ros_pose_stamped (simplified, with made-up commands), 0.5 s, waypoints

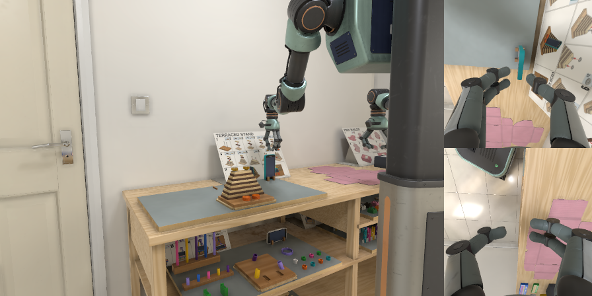R 422 -229 192, 0 0 -100, 87 50 0, 35, tips 0 -26 130, 12 26 131, -12 25 131. L 610 202 190, 0 1 -100, 90 43 0, 26, tips 0 22 146, 12 -21 147, -12 -21 146. Base. Camera -700 543 326, 99 -6 -10, -7 -100 -2
right_pose: {position: {x: 0.4218, y: -0.2294, z: 0.1918}, orientation: {x: -0.502, y: -0.865, z: 0.000, w: 0.000}}
right_gripper: {position: 0.0345}
right_thumb: {thumb_x: 0.0000, thumb_y: -0.0263, thumb_z: 0.1296}
right_index: {index_x: 0.0115, index_y: 0.0258, index_z: 0.1311}
right_middle: {middle_x: -0.0115, middle_y: 0.0249, middle_z: 0.1307}
left_pose: {position: {x: 0.6103, y: 0.2024, z: 0.1899}, orientation: {x: -0.534, y: -0.846, z: -0.004, w: 0.001}}
left_gripper: {position: 0.0261}
left_thumb: {thumb_x: 0.0000, thumb_y: 0.0224, thumb_z: 0.1458}
left_index: {index_x: 0.0115, index_y: -0.0207, index_z: 0.1466}
left_middle: {middle_x: -0.0115, middle_y: -0.0208, middle_z: 0.1465}
base: {forward: 0.0000, left: 0.0000, turn_left: 0.000}

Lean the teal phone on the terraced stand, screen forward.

right_pose: {position: {x: 0.4223, y: -0.2302, z: 0.1914}, orientation: {x: -0.502, y: -0.865, z: 0.001, w: 0.000}}
right_gripper: {position: 0.0346}
right_thumb: {thumb_x: 0.0000, thumb_y: -0.0262, thumb_z: 0.1296}
right_index: {index_x: 0.0115, index_y: 0.0253, index_z: 0.1310}
right_middle: {middle_x: -0.0115, middle_y: 0.0249, middle_z: 0.1306}
left_pose: {position: {x: 0.6104, y: 0.2020, z: 0.1895}, orientation: {x: -0.533, y: -0.846, z: -0.003, w: 0.002}}
left_gripper: {position: 0.0260}
left_index: {index_x: 0.0115, index_y: -0.0206, index_z: 0.1467}
left_middle: {middle_x: -0.0115, middle_y: -0.0206, middle_z: 0.1465}
base: {forward: 0.0010, left: 0.0079, turn_left: 0.002}
